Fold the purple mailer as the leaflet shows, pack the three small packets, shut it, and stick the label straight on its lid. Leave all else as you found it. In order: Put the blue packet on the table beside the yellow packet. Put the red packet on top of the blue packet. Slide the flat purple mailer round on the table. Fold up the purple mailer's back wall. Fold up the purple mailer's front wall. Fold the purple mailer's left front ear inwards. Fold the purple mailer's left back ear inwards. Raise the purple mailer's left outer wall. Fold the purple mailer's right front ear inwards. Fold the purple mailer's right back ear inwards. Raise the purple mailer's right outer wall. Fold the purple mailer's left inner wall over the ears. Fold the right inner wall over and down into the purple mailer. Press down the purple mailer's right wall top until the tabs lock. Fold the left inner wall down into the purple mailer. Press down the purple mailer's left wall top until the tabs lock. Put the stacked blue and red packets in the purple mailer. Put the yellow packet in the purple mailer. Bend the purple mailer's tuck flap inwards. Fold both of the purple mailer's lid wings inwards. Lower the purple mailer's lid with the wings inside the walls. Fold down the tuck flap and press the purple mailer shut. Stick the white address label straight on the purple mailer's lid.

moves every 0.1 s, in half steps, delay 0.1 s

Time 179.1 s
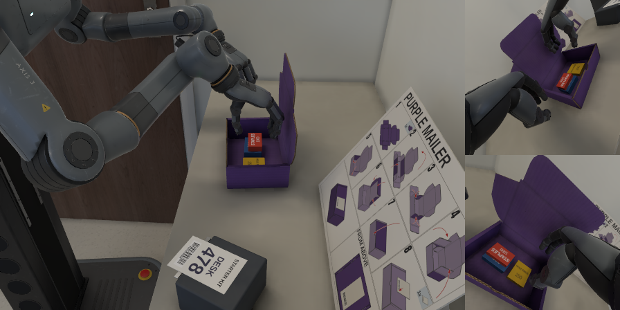C536 R511620440506600501600494503054t517511624i527581625m506582625r484583621e437585361 L501626489511599492421514560019t517469622i525434624m506432624r486432621e390586522

R511394502501494483500t500503500i500498500m500499500r501494500e523484494 L521510461501536502500
R512396504501494483500t500499500i500498500m500497500r500497500e527484497 L519508464501532502500i500498501m500499500
R520396502502492482500t500504500i500495500m500495500r500497499e529480499 L514504478501520502500
R532404500502492482500t500504500e534476499
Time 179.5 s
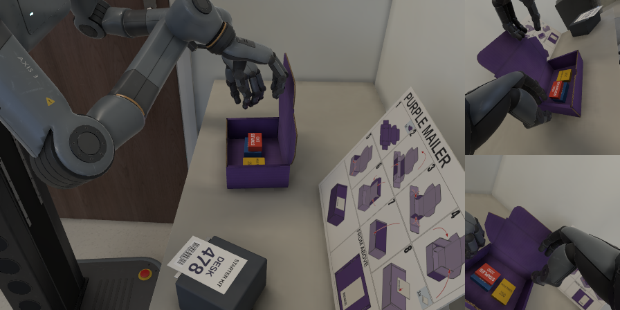C536 R514596441520598502598480508044t517516624i526576625m506577625r485574621e442582359 L505628480507599491439511579024t517473623i525433624m506433625r486432621e403584526

R556434510502494482500t500501500i500499500m500499500r500499500
R573464522501494483500t500505499i500497499m500498499
R552486516501496489500t500502500i500499500m500499500
R519498506t500502500i500499500m500499500
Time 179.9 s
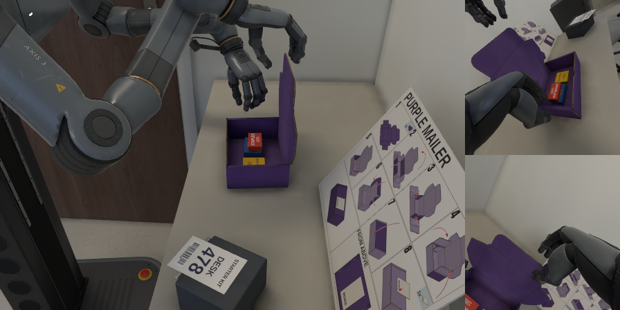C536 R526580443532594505594467513037t517519623i526573624m506573625r485573621e450576361 L506628479506599491442511581025t517474623i525433625m506432624r486432621e405584526

Rt500505500i500497500m500499500
Rt500500501i500501500m500501500
Rt500499500i500501500m500501500
hold
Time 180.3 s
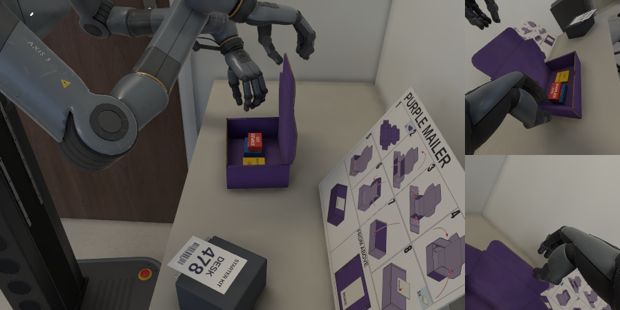C536 R528580443534594505593466514032t517523623i526571624m506572625r485573621e451576361 L506628480506599491442511581025t517474623i525433625m506432624r486432621e405584526

R501512502499500498500t500506500i499494500m500494500r500495500 L502512495500492500500
R500528500501500496500i499490500m500489500 L506532487500476500500
R500538500502500495500t500504500i500496500m500499500r501494500 L506548485502472499500
R502540499502500495500t501509498i500496499m500498499r501493500 L501552491502482499500
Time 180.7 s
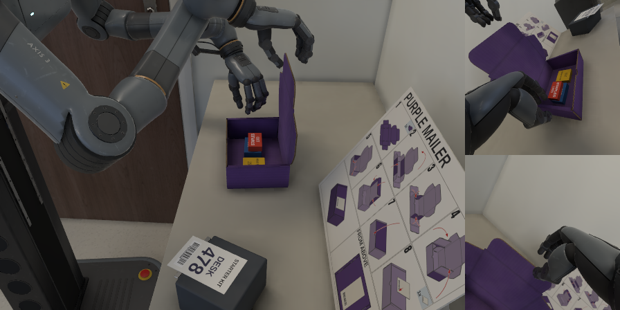C536 R529583444535593505592464514025t517525624i525567625m506567625r485569621e449577361 L507632478507599491435511575025t517474623i525433625m506432624r486432621e403586523

R502538499500500494500t500501500i500498500m500497500r500498500 L499540496500492500500
R503534501500500494500t500503500i500497500r500497500e490504491 L495532504
R505526502t499501501i500497501m500495501r501494500
Rt500504500i500496500m500495500r501494500 Lm500496505
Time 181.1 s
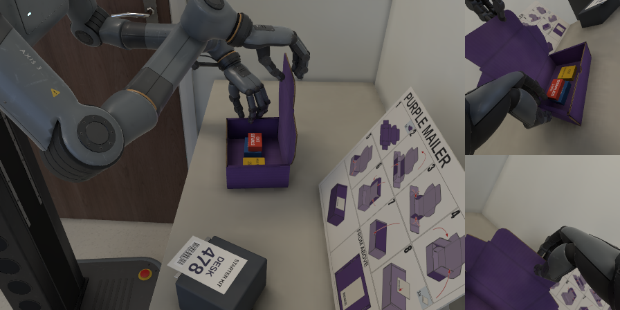C536 R528591443540592506591460513017t517530623i525563624m506564625r486564621e446579359 L508636476510599492429513569023t517474623i525433625m506435621r486432621e402588519

Rt500504500i500495500m500494500r501494500 Lm500495506
Rt500505500i499494500m500494500r501494500
Rt500504500m500494500r501494500 Lm500494507
Rt500504500i499494500m500494500r500495499 L494528506
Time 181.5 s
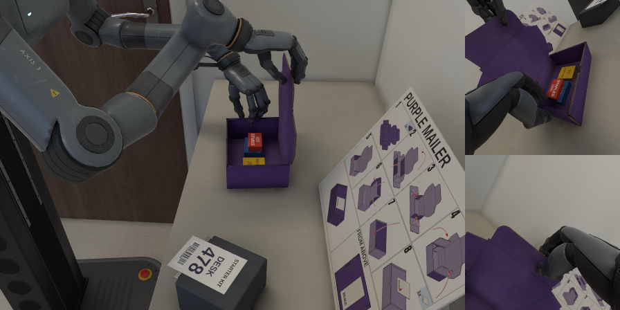C536 R529592443540591506590460514007t517534624i525558625m506557625r487557621e446579359 L508636476511599492429513570023t517474623i525433625m506436621r486432621e401588519

Rt500505500i499494500 Lm500492507
Rt500504499i500497499m500498499r500497500 Lm500491507
Rt502516494i499491495m500496497r500496500 Lm500490507
R505504502t504528487i499484492m500493495 Lm500489507
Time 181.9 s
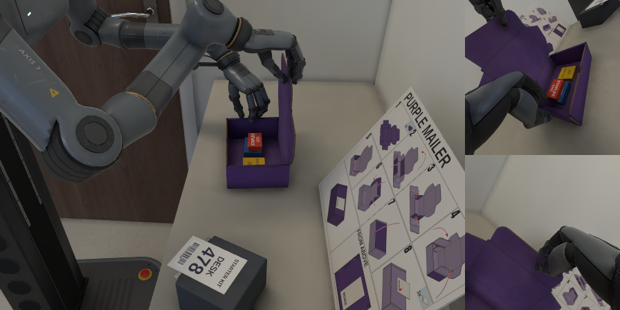C536 R528592444540591506590459514001t517536624i524555626m506552625r487552621e446579359 L508636476511599492429514570023t517474623i525433625m506436623r486432621e401588519

Rt504532484i499482491m500491495r500494497 Lm500488506
Rt504530485r501493497
Ri498481491m500490495 Lm500487506
Lm500486506
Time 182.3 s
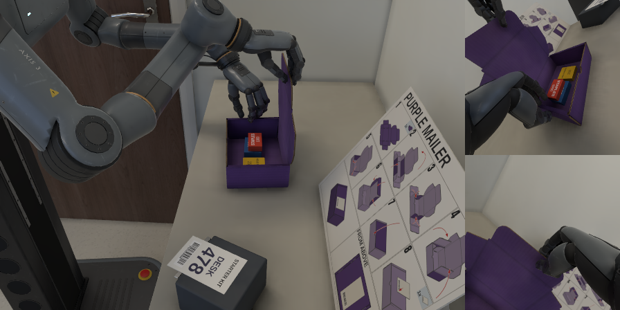C536 R528592444540592506590460514000t517539623i524554625m506552624r487550621e446579359 L507636477511599492429514569023t517474623i525433625m506435624r486432621e401588519

R496502501503502484500
R478504499506502462500 Lm500486506
R468506498508502449500 Lm500485506
R474508498508500449500e461514473 Lm500484506
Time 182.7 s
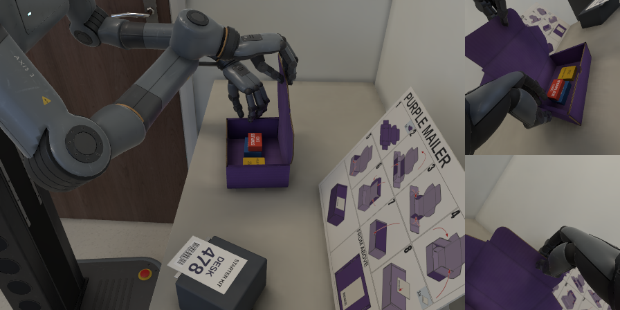C536 R525592444556582508582443512000t517539623i524554625m506552624r487550622e441581357 L507636477511599492429514569024t517474623i525433625m506435624r486432621e401588519

R481510500507500453500e478506478
R484514501509500457500e485504486
R484520501508500461500e489502493 Lm500484506
R484526501506500468500
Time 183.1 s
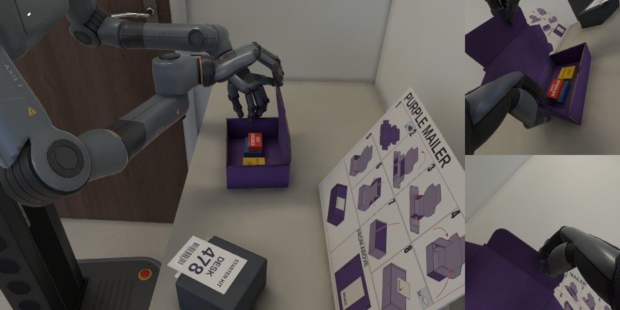C536 R520594444581558512558419508000t516539623i524554625m506552625r487551622e435583352 L507636477511599492429514569024t517474623i525433625m506434624r486432621e401588519

R487532500504500473500r501491496 Lm500484506
R494538500504498480500 Lm500484506
R502544499503500484500
R511548501502500487500
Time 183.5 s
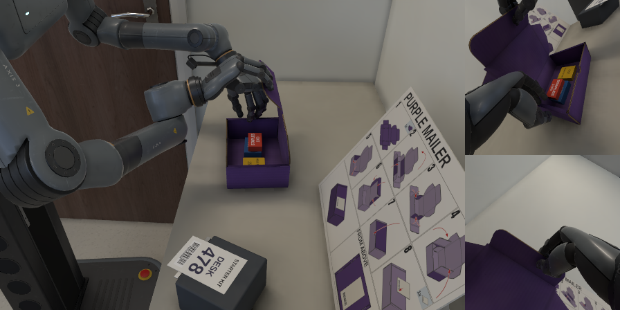C536 R515598444590541514540409506000t516540622i524554625m506553625r487552622e434584352 L507636477512599492429514569025t517474623i525433625m506432624r486432621e401588519

R517548501502500489500
R522546501503500490500
R525542500503502490500t506530485i499484492r501491495
R530540500503500490500
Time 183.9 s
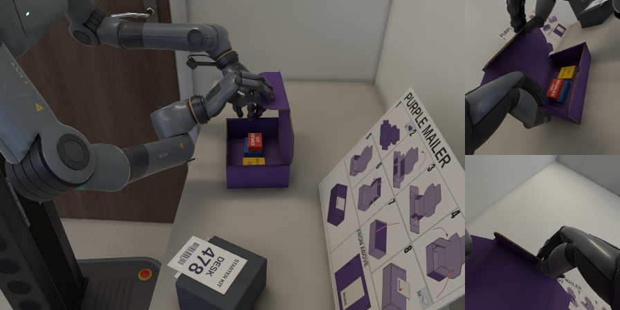C536 R517604444595529514529404505000t516538623i524552624m506553624r487551622e436584356 L507636477512599492429514569025t517474623i525433625m506432624r486432621e401588519

R530536500503500497500
R521530499501500504500t506532484i499483492r501493497 Lm500485506
hold
R513526500
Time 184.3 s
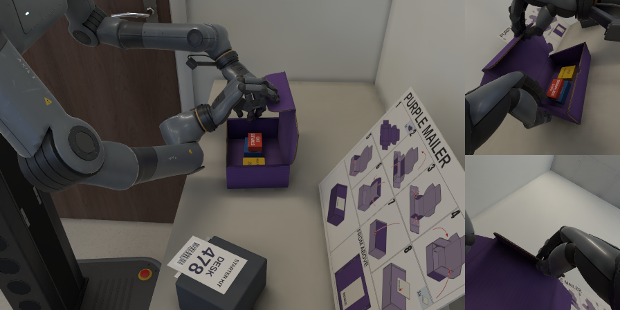C536 R519605444597521514521402504000t516538623i524553624m506554625r487553622e438584361 L507636477512599492429514569025t517474623i525433625m506432624r486432621e401588519

hold
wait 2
Rt503517494i499491497m500494498r500496499
Rt501500500i500499500m500499500r500499500
Rt500499500i500501500m500501500r500501500
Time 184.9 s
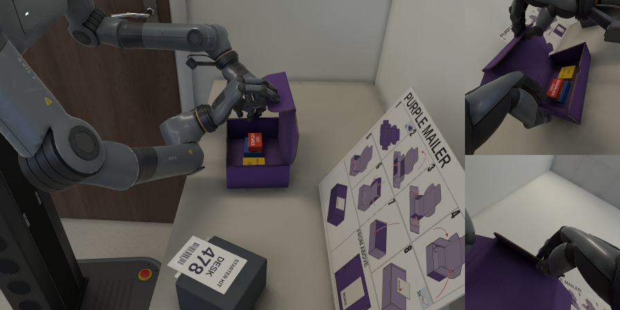C536 R519606444597521514521402503000t515538623i524553624m506555625r487554622e438584361 L507636477512599492429514569025t517474623i525433625m506432625r486432621e401588519

Rt500499499i500501499m500501499r500501499 Lm500485506
Rt500500499i500501499m500501499r500501499
Rt500499499i500501499m500501499r500501499
Rt500496500i500504499m500503499r499507499
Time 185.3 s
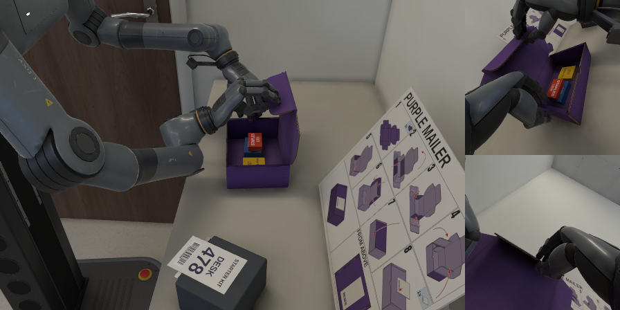C536 R519608444596524514524403503007t516535623i524557625m506559625r487557622e438584361 L507636477512599492429514569025t517474623i525433625m506433624r486432621e401588519

Rt501496500i500505499m500503499r500504498 Lm500484506
Rt501498501i500505500r499505499
Rr500502499
R504498499499500509500t501494500i501508500m500507499r499509499
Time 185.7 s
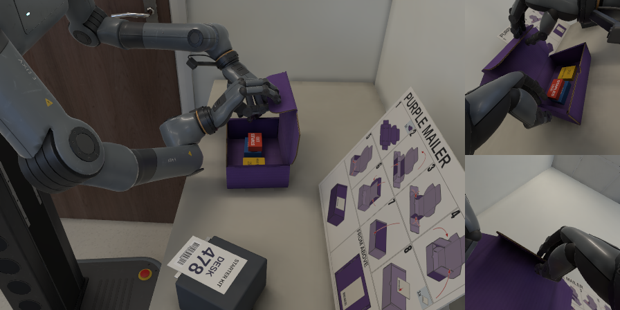C536 R519608444596524515524403503015t516531623i525563624m506563624r486563621e438584361 L507636477511599492429514569025t517474623i525433625m506433624r486432621e401588519

R493480498496502520500t500492500i501511500m500509499r499509499 Lm500483506
R485466501495502529500t500493500i501510500m500508500r500505500
R485456501496500531500m500505500
R474454492499500534500t500498500i500499500m500500501r500500501
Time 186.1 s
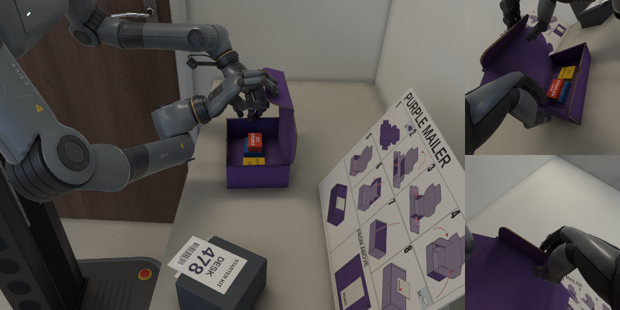C536 R517603444592537514536407505032t517525624i526573624m506572624r485572620e434585355 L507636477511599492429514569025t517474623i525433625m506433624r486432621e401588519

R452456476505502539500i500497500m500498500e452504457
R453466450509504544500e447498448 L500512506499492509500t500503500i500496500m500478505r500497500
R481480424511506545500i500498500e452486438 L500472513492476507500m500477505
R504488408510506543500m500499500e462472431 L505434520489466504500t500503500
